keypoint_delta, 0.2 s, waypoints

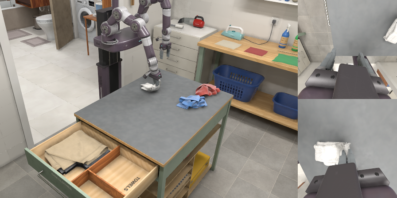R 103 994 1844, 20 95 23, 72 2 -70, 7. L 175 888 2155, 1 100 0, -75 0 -66, 69. Base. Camera 1911, 2 52 85, 100 -4 0

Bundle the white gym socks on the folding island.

R514510495499504486490503491 L500500500500500500500500500 B500500500
